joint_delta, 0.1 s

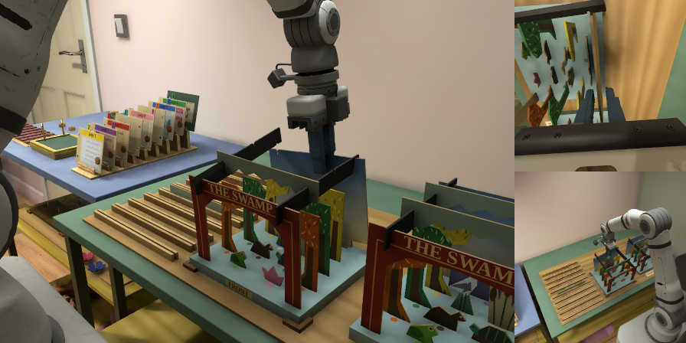R joints -2 27 103 -9 46 -86, 595 -7 170, 6 -11 -99, 100 6 5, 17. Torso joints 475. Base. Camera 21 -421 411, 67 66 -34, 70 -71 -1

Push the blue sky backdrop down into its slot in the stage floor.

R500500500500500500495
